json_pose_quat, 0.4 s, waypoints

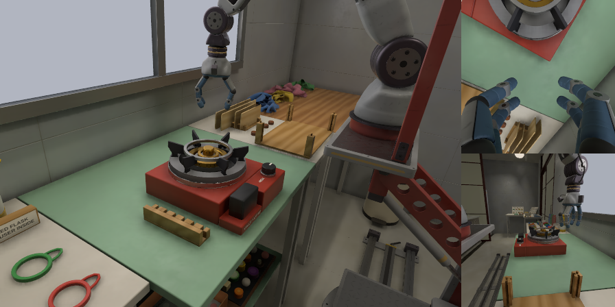R 715 136 205, 0 1 -100, 87 50 1, 66, tips 19 -41 147, 18 41 147, -18 40 147, -18 -40 147. Base. Camera 184 950 486, 44 -79 -43, -86 -51 6
{"arm": {"position": [0.715, 0.136, 0.205], "rotation": [0.000, 0.501, 0.865, 0.004], "gripper": 0.066, "thumb": [0.019, -0.041, 0.147], "index": [0.018, 0.041, 0.147], "middle": [-0.018, 0.040, 0.147], "ring": [-0.018, -0.040, 0.147]}, "base": [0.000, 0.000, 0.000]}

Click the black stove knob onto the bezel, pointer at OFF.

{"arm": {"position": [0.720, 0.125, 0.252], "rotation": [0.000, 0.502, 0.865, 0.002], "gripper": 0.100, "thumb": [0.019, -0.060, 0.147], "index": [0.018, 0.060, 0.147], "middle": [-0.018, 0.059, 0.147], "ring": [-0.018, -0.060, 0.147]}}
